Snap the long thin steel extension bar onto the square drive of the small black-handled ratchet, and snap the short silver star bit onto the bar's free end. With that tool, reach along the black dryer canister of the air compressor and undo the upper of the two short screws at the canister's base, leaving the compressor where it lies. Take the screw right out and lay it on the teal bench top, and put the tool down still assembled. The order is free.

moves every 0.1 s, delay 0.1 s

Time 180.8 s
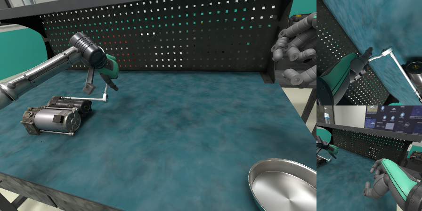C531 R550530321450578537510463592017t517525607i517570608m506544574r490540566l479539560e620530216 L438553404434539564426454451000t564404579i523458558m506461552r488462547l471460544e406537296 E519513

L497497495501503498500
L497497494503503498500
L497497493506502498500
L496498493508501497500
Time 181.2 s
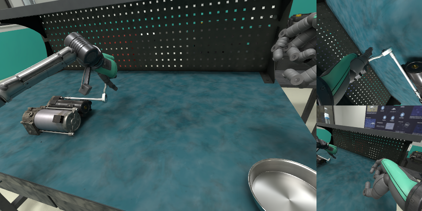C531 R550530321450578537510463592017t517525607i517570608m506544574r490540566l479539560e620530216 L438552403437539567423457453000t564404579i523458558m506461552r488462547l471460544e403537294 E519513

L496499493509500497500e484501487
L495500492510500497500r500498499
L495501492510500497500
L495502493510500497500
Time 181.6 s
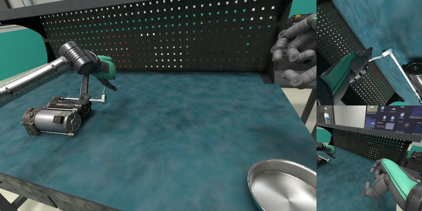C531 R550530321450578537510463592017t517525607i517570608m506544574r490540566l479539560e620530216 L437551400438532572422466448000t564404579i523458557m506461552r488462547l471460544e397538290 E519513

L494502493511501496500
L494502492511501496500
L493503492511501496500
L493504493512501496500
